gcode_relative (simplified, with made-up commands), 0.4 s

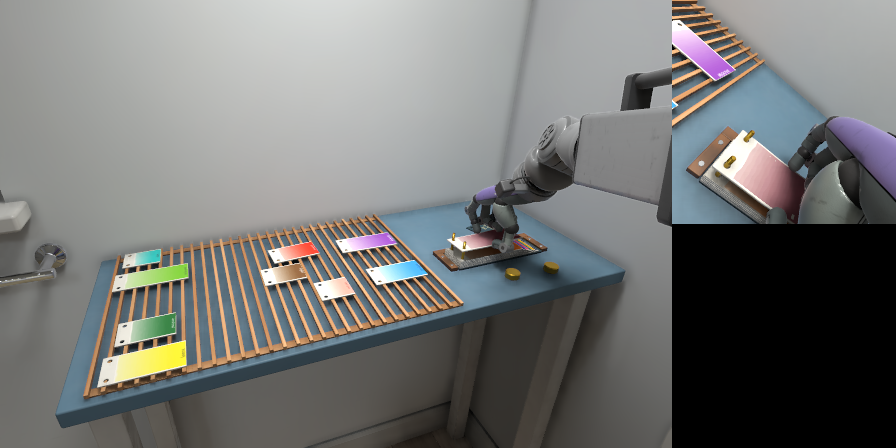R 709 -249 34, 0 0 -100, 100 0 0, 19, tips 17 21 105, 16 76 106, 6 35 82, -9 31 74, -18 32 67. Base. Camera 192 208 396, 84 -29 -45, -33 -94 -1

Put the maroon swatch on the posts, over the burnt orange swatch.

G91 G1 X0.7 Y0.1 Z-9.3 A0.0 B0.0 C0.0 S16.5
